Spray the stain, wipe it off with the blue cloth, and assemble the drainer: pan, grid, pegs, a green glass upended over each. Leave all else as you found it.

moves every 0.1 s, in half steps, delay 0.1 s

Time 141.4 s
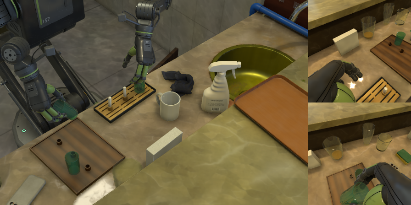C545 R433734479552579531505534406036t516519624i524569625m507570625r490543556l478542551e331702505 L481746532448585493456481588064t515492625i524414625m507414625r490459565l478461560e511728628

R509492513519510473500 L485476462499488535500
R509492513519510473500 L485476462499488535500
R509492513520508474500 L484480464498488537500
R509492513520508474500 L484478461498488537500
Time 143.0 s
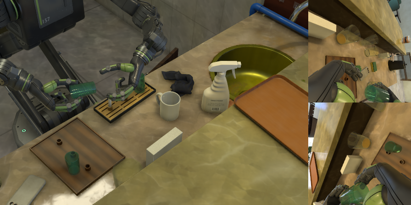C545 R443727489593501536525569432036t515519624i524569625m507570625r490543556l478542551e318713510 L465727498406501466472441576064t515492625i524414625m507414625r490459565l478461560e495739606

hold
R500496503
hold
hold
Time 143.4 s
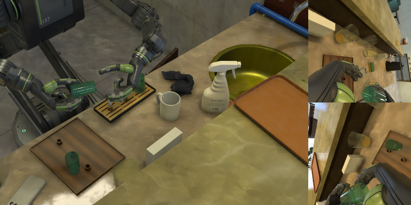C545 R443727489594500535525570433036t515519624i524569625m507570625r490543556l478542551e318713510 L465727498406500465472441576064t515492625i524414625m507414625r490459565l478461560e495739606

hold
R501498504 L501496504
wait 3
L492498499
L482498497t500495500i500506500m500505500
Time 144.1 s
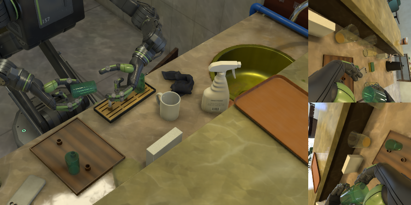C545 R443727489594500535525570433036t515519624i524569625m507570625r490543556l478542551e318713510 L465727498406500465472441576064t515492625i524414625m507414625r490459565l478461560e495739606

L469498495
L464498492e495496491
Re498496501 L462498490t500495499i500502500m500502499
L468496491t500499500m500501500
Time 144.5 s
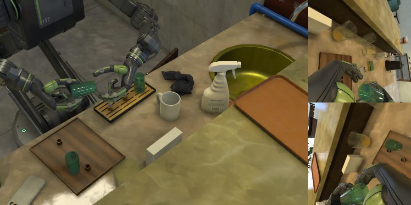C545 R443727489594500535525570433036t515519624i524569625m507570625r490543556l478542551e318713510 L458727496406500465472441576054t515488625i524420625m507419625r490459565l478461560e494739604

R501496504499500498500 L478496496t500495500i500503500m500503500l500500499
L487498498t500501500i500499500m500500501l501500500
R500496503 Li500499500
Lm500499500
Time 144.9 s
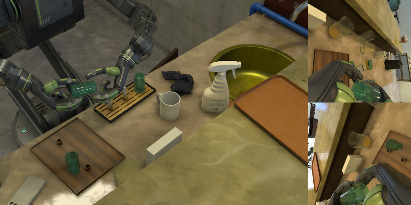C545 R443727489594500535525569433036t515519624i524569625m507570625r490543556l478542551e318713510 L454727494406500465472441576050t515485624i524421625m507420626r490459565l479461559e493738603

L500498503t500495500i500505500m500506499
Lt500495500
Lt500495500m500505500
Lt500496500i500505500m500505500
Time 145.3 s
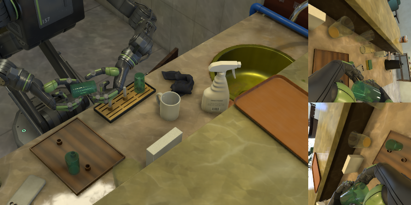C545 R443727489594500535525569432036t515519624i524569625m507570625r490543556l478542551e318713510 L454727494406500465472441576043t515482624i524424625m507425625r490459565l479461559e493739603

Lt500496500m500504500
Li500504500m500505500
Lt500500501i500504500m499500500
Lt500501500i500505500
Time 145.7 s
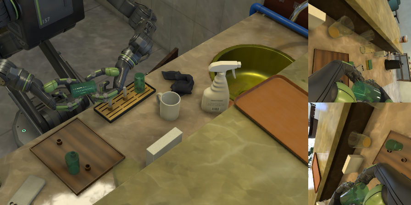C545 R443727489594500535525569432036t515519624i524569625m507570625r490543556l478542551e318713510 L454727494406500465472441576036t515480624i524428625m507429625r490459565l479461559e493739603

Lt500499500i501500500m500501500
Lt501490498i500502499m500505499r500500499l500500499
Lt501487498i499504499m500507499r500500497l500500497
Lt501489498m500505498
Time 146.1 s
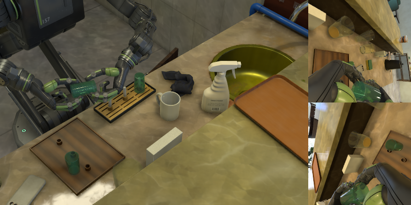C545 R443727489594500535525569432036t515519624i524569625m507570625r490543556l478542551e318713510 L454727494406500465472441576035t515479624i524429625m506429625r490459565l479461559e493739603

Lt501489498i499505499m500506498r500500497
Lt501487497i499506498m500507497r500500497l501499498
Li499507499m500507498l501499498
Lt501485497i499508499m500508498r500500497l501499498
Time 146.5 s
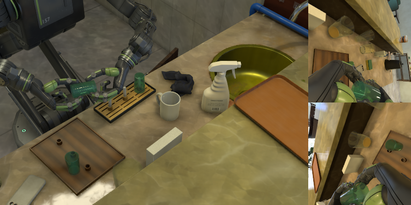C545 R443727489594500535525569433036t515519624i524569625m507570625r490543556l478542551e318713510 L454727494406500465472441576033t515478624i524430625m506430625r490459561l479460556e493739603

Ll500500498
Li499508498r500499497l500500498
Lt501484496m500509497l500500498
Lr500499498l500499498
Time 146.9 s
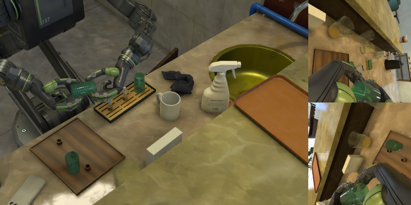C545 R443727489594500535525569433036t515519624i524569625m507570625r490543556l478542551e318713510 L454727494406500465472441576033t515478624i524430625m506430625r490459558l479460553e493739603

Lt501483496i499508498
Lr499499499
Lt501482496r499499499l500499499
Rt501516497i499493499m499492498 Li499509498m500509497
Rt500505499i500498499m500497499 Lm500510497r500499499
Rt500499500i500501500m500501500 Lt501481495
Rt500497500i500503500m501503500
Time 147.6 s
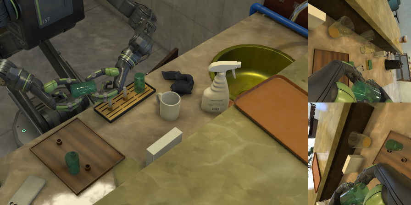C545 R443727489594500535525569432038t515518624i524570625m507571626r490543556l478542551e318713510 L454727494406500465472441576033t515478624i524430625m506430625r490457556l478458551e493739603

Rt500495500i500505500m500505500 Lt501480495
Rt501485500i500519500m500519500r500498504l500499504 Li499510498
Rr500499504l500499503
Rt500491500r500498507l501498506
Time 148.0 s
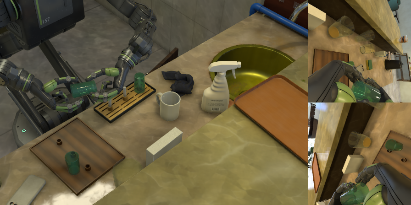C545 R443727489594500535525569432066t515506625i524586626m507586626r490541559l478541553e318713510 L454727494406500465472441576033t514477624i524430625m506430625r490457556l478458551e493739603

Rt500498500i499504500m500503500l500500503
Rr500500504l500500503
Rr500500502l500500502
Rr500500502
hold
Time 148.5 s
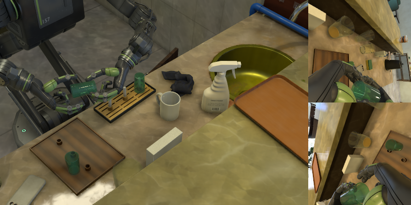C545 R443727489594500535525569433071t515503625i523590626m507589626r490541565l478540558e318713510 L454727494406500465472441576033t514477624i524430625m506430625r490457556l478458551e493739603

Rr500500502l501500501 Lt503480495
R500498503
R493498501 L504496505
R483498496l500499501 L509496508
R468498491 L515498511499500498500
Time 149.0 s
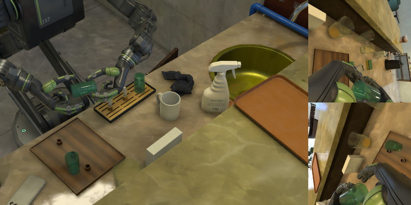C545 R441727488594500535525569433071t515504625i523590626m507589626r490541566l479539559e317713510 L455727495406500465472441576033t515477624i524430625m506430625r490457556l478458551e493739603

R457498484497498503500 L520500514499502496500
R463502482492494507500 L523500520501504489500
R474504480485490510500 L522500526500508482500
R488506481479486513500 L518504530498510473500
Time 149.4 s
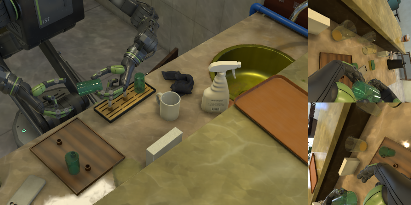C545 R433728484592506539525566430071t515504625i523590626m507589626r490541566l479539560e313715513 L459727498405508468470444577033t515477624i524430625m506430625r490457556l478458551e495737606

R500510482475484517500 L515506532496512469500
R505510482475482520500 L513506533498514467500
R507510481475482520500 L513506533499514466500
R505510482473482518500 L512504532499514466500
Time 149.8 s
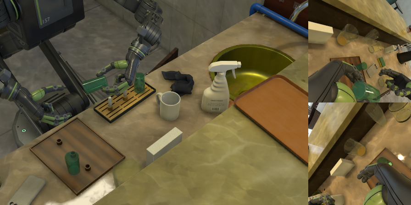C545 R434731480584526548527556422071t515504625i523590626m507589626r490541566l479539560e317713510 L463730505408531477464453581033t515477624i524430625m506430625r490457556l478458551e499733609

R507510483473484518500 L512504532498514467500
R507510483473484518500e528484486 L513506533498514467500
R507510483473482518500 L512506535497514466500t504480495i498510497
R507510483473482518500 L511506533498514467500
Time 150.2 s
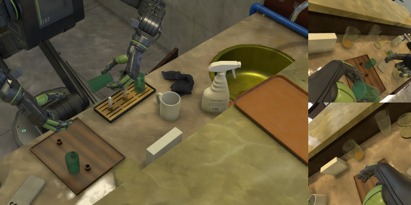C545 R434735476572547551531543415071t515504625i523590626m507589626r490541566l479539560e323710507 L466733512417553486462464585033t515477624i524430625m506430625r490457556l478458551e502729612

R508512485475484520500 L511506533498514467500
R507510483475484520500 L511506533499514466500
R507510483473482518500 L511506533499514466500
R507510486473482518500 L511506533498514467500
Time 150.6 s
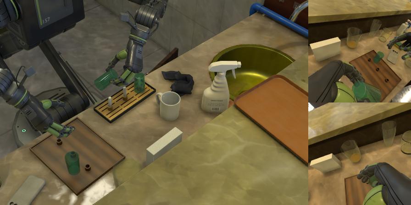C545 R435739471557566548537531413071t515504625i523590626m507589626r490541566l479539560e330708504 L469736519432573493463474589033t517478624i524430625m506430625r490457556l478458551e505725615

R508512488473482518500 L509508535498514467500e513482521
R508512485473482518500 L509506535498514467500t501480495e513478521
R507510486473484518500 L509508535498514467500
R507510486473484518500 L509508532498514467500
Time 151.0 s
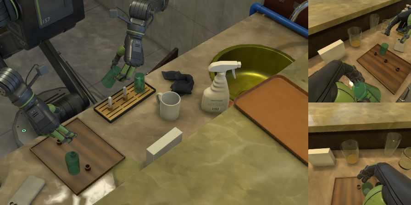C545 R436743467541582540545520413071t515504625i523590626m507589626r490541566l479539560e336707502 L472739526452588498467485593033t517478624i524430625m506430625r490457556l478458551e508721620

R508512488475482520500 L508508533498514467500
R507514486475482520500 L509508535498514467500
R508512488473482518500 L509508535498514467500
R508512488473484518500e524486497 L509510535499512466500
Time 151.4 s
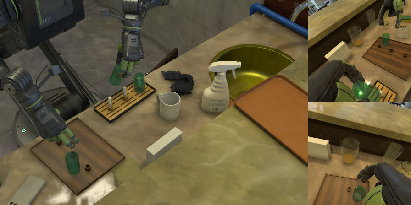C545 R437746463523593527555510417071t515504625i523590626m507589626r490541566l479539560e342705501 L475741533475597500475494597033t516478624i524430625m506430625r490457556l478458551e510719624

R507512486473484518500 L508512533498512467500
R507512486473482518500 L507518529498512473500
R508516488473482518500 L505526524500510479500t500480495
R508522491476484515500 L503528516501506486500
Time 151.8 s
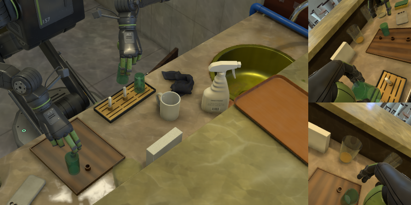C545 R438750459507599509564503424071t515504625i523590626m507589626r490541566l479539560e347703500 L477746539497600500482499598033t516478624i524430625m506430625r490457556l478458551e511718628

R505528493482488513500 L501524510499502493500
R503536497488492508500 L500512506
R500540500 L500502503
R498534501498500501500
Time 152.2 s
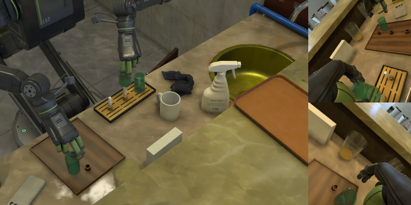C545 R439758457500600500569500428071t515504625i523590626m507589626r490541566l479539560e349705500 L478750540500600500483500599033t515478624i524430625m506430625r490457556l478458551e512720629

R500522503
R500508503
R500502503
R500498503
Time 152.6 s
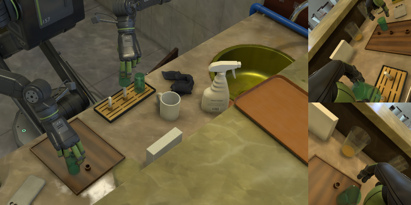C545 R439762457500600500569500428071t515504625i523590626m507589626r490541566l479539560e349706500 L478750540500600500483500599033t515478624i524430625m506430625r490457556l478458551e512720629

L500498503
hold
R501502502 L498504501502500499500
R501510502 L498512501500500497500
R501520502 L497528500499500496500
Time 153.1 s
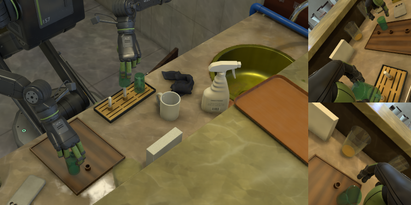C545 R439763457500600500569500428071t515504625i523590626m507589626r490541566l479539560e349707500 L477751540501600500483500599033t515478624i524430625m506430625r490457556l478458551e512720629

R501526502t500504500i500496500m500495500 L497542500500500494500
R500526503 L496554501
R500522503i500496500m500495500 L497560503e500526506
R500514503t500503500i500496500m500497500 L500554503
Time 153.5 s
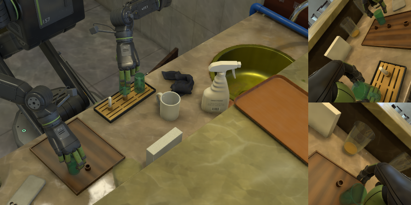C545 R439769457500600500569500427064t515507625i523586626m507585626r490541566l479539560e350709499 L477763539503600501483500599033t515478624i524430625m506430625r490457556l478458551e511726629

R500508503t500503500i500496500m500494500 L500542503
Rt500503500i500496500 L500530503
Rt500503500i500495500m500494500 L500518503
Rt500504500i500495500m500494500 L500510503
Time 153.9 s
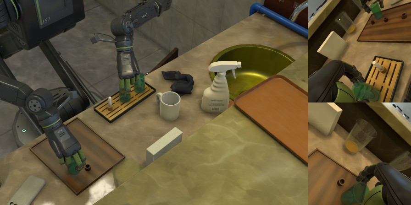C545 R439771457500600500569500427055t515510625i523581626m507579626r490541566l479539560e350709499 L477770539503600500483500599033t515478624i524431625m506430625r490457556l478458551e511730629

Ri500495500m500494500 L500506503
Rt500504500i500495500m500494500
Rt500504500i500495500m500494500
Rt500504500i500494500m500494500
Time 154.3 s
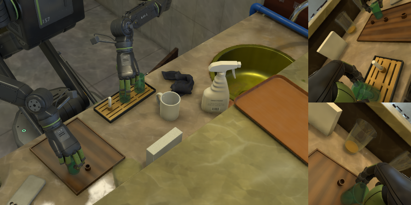C545 R439771457500600500569500427044t515514625i523575626m507571626r490541566l479539560e350709499 L477770539503600500483501599033t515478624i524431625m506430625r490457556l478458551e511730629

Rt500505500i500494500m500494500
Rt499500500i500494500m500499499
Ri500494500
Ri500494500
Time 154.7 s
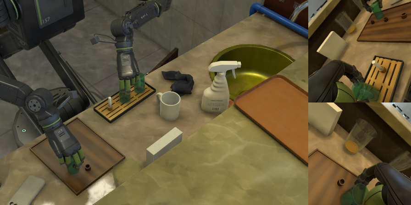C545 R439771457500600500569500427040t515514625i523568626m507569626r490541566l479539560e350709499 L477770539503600500483501599033t515478624i524431625m506430625r490457556l478458551e511730629

Rt501508499i500498499m500495499r500500499
Rt502517497i499496498m499492498r500500497l500501498
Rt503524495i499493497m499490497l501500497
Rt502523495i499491497m499489496r500500497l501501497
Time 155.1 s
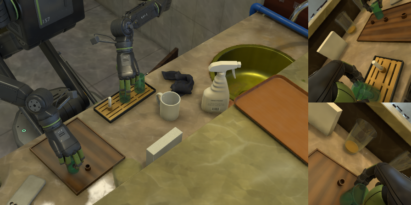C545 R439771457500600500569500427036t515517624i523568625m506568625r490541564l479539558e350709499 L477770539503600500483501599033t515478624i524431625m506430625r490457556l478458551e511730629

Rt501522496i499489497m500488496r500500497l501501497 L501506504
Lt503480495
Rr500500497l500500498
Ri499490498r499500497l500500498
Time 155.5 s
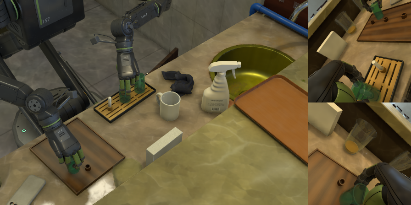C545 R439771457500600500569500427036t515517624i524567625m507568625r491541561l479540555e350709499 L477770539503600500483501599033t515478624i524431625m506430625r490457556l478458551e511730630

hold
Rr500501497l500501498
L500498503500500500500
hold
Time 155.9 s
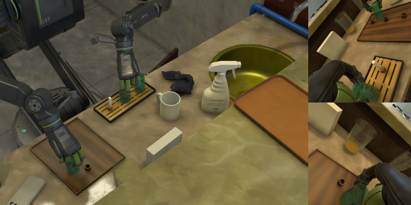C545 R439771457500600500569500427036t515517624i524567625m507568625r490541558l479541553e350709499 L477770539503600500483501599033t515478624i524431625m506430625r490457556l478458551e511730630

Rr500501498l500501498
hold
L500498503
hold
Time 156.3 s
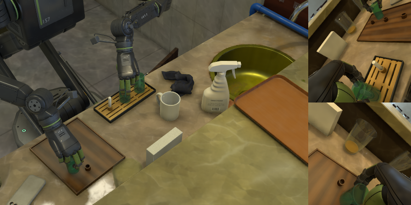C545 R439771457500600500569500427036t515517624i524567625m507568625r490542556l478542551e350709499 L477770539503600500483500599033t516478624i524431625m506430625r490457556l478458551e511730629

hold
hold
R500490503 L500502503t501485497i499507499m500508498
R500480503 L501504504t500495499i500502499m500503499
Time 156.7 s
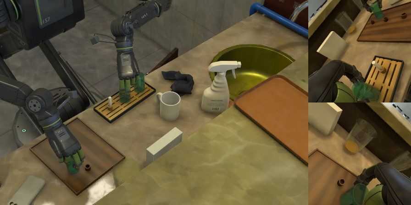C545 R439770457500600500569500427036t515517624i524567625m507568625r490542556l478542551e350709499 L477770539503600500483501599033t516478624i524430625m506430625r490457556l478458551e511730630

R500464503 L501504504t500501500i500499500m500499500
R501448502 Lt500503500i500497500m500497500
R501428502 L500502503t500505500i500495500m500495500
R501416502 L500498503t500511500i500487500m500487500r500502504l500502504
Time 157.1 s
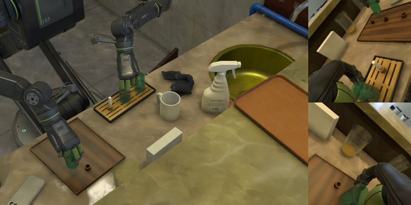C545 R439760457500600500569500427036t515517624i524567625m507568625r490542556l478542551e349706500 L477771539503600500483500599039t516481624i524427625m506427625r490457556l478458551e511730630

R500408503 L500488503t500509500i500490500m500489500r500501504l500501503
R501410504503502497500 L500476503m500494500r500502507l501502506
R501426507508506493500 L500460503t500501500l500500503
R499448511513510491500 L500450500501500502500r500500504l500500503
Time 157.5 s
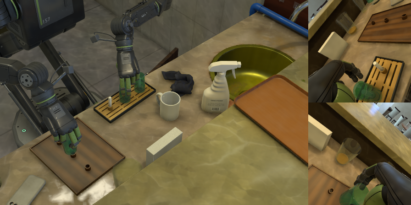C545 R439742458503600503567501426036t515517624i524567625m507568625r490542556l478542551e349700501 L477766540503600500483500599057t515489624i524417625m506417625r490460562l478460556e511728629

R500468516519514486500 L499448496501498507500r500500502l500500502
R499482517522516483500 L498452489499494514500t500504500i500496500m500496500r500500502
R499488520525516483500 L497458481500492521500
R499490520525516483500e486502502 L499468477501488528500r500500502l501500501
